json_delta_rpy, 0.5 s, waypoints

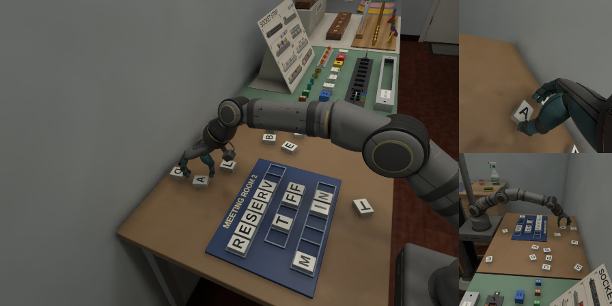R 689 -41 42, 0 0 -100, 95 32 0, 51, tips 13 8 104, 17 71 105, 3 71 105. Base. Camera 360 379 556, 37 -67 -65, -90 -43 -6

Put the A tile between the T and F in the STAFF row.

{"arm": {"position": {"x": 0.6, "y": -0.2, "z": -20.7}, "rotation": {"roll": -0.1, "pitch": 0.0, "yaw": -0.7}, "grip": 0.47, "thumb": {"thumb_x": 0.0, "thumb_y": 9.0, "thumb_z": 0.0}, "index": {"index_x": 0.0, "index_y": -9.0, "index_z": 0.0}, "middle": {"middle_x": 0.0, "middle_y": -8.0, "middle_z": 0.0}}, "base": {"forward": 0.0, "left": 0.1, "turn_left": 0.0}}
